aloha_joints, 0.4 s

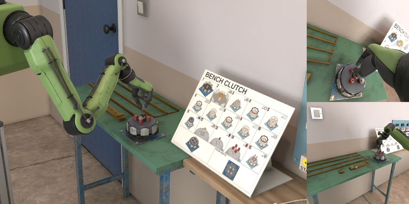R joints 5 24 124 -99 43, 466 -304 123, 3 1 -100, 79 -62 2, 1, tips 16 36 123, 16 59 125, 6 45 63, -10 43 56. Torso joints 714. Base. Camera -763 -1397 844, 70 59 -40, 65 -76 1
[0.096, 0.413, 2.161, -1.726, 0.748, 0.01, 0.016, 0.036, 0.123, 0.016, 0.059, 0.125, 0.006, 0.045, 0.063, -0.010, 0.043, 0.056, 0.714, 0.000, 0.000, 0.000]

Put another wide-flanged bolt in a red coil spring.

[0.088, 0.423, 2.159, -1.719, 0.760, 0.00, 0.017, 0.043, 0.120, 0.017, 0.051, 0.122, 0.006, 0.045, 0.063, -0.010, 0.042, 0.056, 0.714, 0.000, 0.000, 0.000]
